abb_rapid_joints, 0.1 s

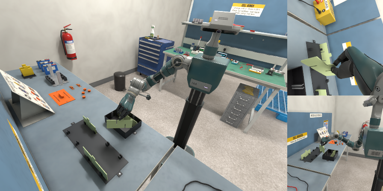R joints 13 42 -4 120 35 -65 -21, 564 -268 184, 48 -29 -83, 76 61 23, 0, tips 14 40 124, 17 51 125, 7 45 62, -10 42 56, -22 42 51. Torso joints 766. Base. Camera 962 123 720, -70 -44 -56, -58 81 8
MoveAbsJ [13.2,41.6,-3.7,119.9,34.6,-65.2,-21.1], vmax, fine, tool0;
g_MoveTo 0.0;
Set_thumb [14.5,39.6,123.7];
Set_index [17.0,50.7,125.4];
Set_middle [6.5,45.1,62.2];
Set_ring [-10.3,41.9,55.9];
Set_little [-22.0,42.2,50.9];
Set_torso [766.3];
Set_base [0.0,0.0,0.0];

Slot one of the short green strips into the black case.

MoveAbsJ [6.1,48.7,2.0,120.8,50.0,-58.5,-30.9], vmax, fine, tool0;
Set_thumb [19.5,66.8,110.8];
Set_index [22.1,22.1,109.7];
Set_middle [6.5,44.2,62.7];
Set_ring [-10.5,42.1,55.8];
Set_little [-21.5,41.8,51.1];
